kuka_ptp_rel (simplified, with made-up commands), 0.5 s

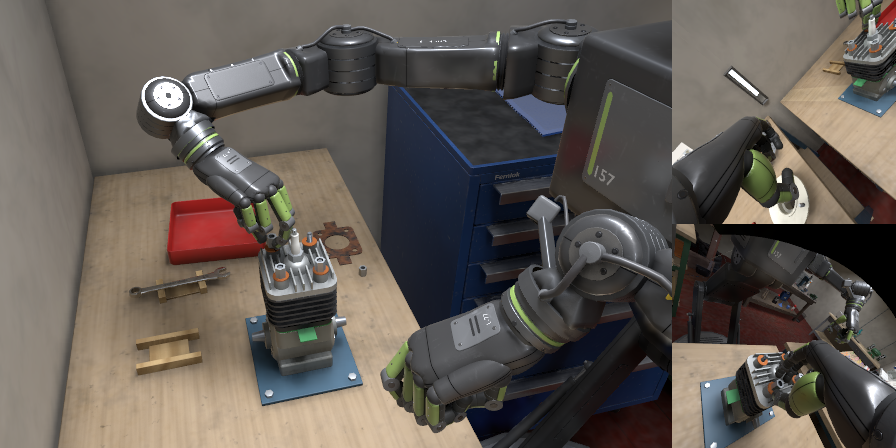R joints 86 37 -85 52 134 -107 -106, 496 -229 207, -14 19 -97, -61 76 23, 16, tips 15 31 124, 23 63 126, 7 63 125, -10 40 66, -21 39 60. L joints 100 54 -94 128 67 -67 57, 436 136 233, 0 0 -100, -92 39 0, 18, tips 17 -23 106, 17 -70 108, 6 -44 74, -10 -40 66, -21 -39 60. Torso joints 436. Base. Camera 666 440 706, -31 -76 -57, -93 38 0

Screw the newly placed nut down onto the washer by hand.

R: PTP_REL {A1 0.06, A2 -0.43, A3 0.03, A4 -0.58, A5 -0.14, A6 -0.67, A7 -0.85}
R: GRIP(16.2)
L: PTP_REL {A1 0.00, A2 0.05, A3 0.01, A4 -0.13, A5 0.11, A6 0.07, A7 -0.17}
L: GRIP(18.5)
